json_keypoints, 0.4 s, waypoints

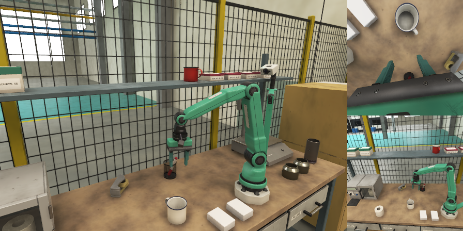R 314 235 214, 3 2 -100, 73 68 4, 62. Camera -79 1039 678, 45 -86 -25, -89 -46 0
{"arm": {"points": [310.5, 232.5, 333.7, 283.9, 207.4, 212.3, 344.2, 263.0, 215.3]}}

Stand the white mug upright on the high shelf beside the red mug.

{"arm": {"points": [332.3, 315.2, 225.0, 319.9, 276.6, 104.9, 345.4, 354.6, 105.2]}}
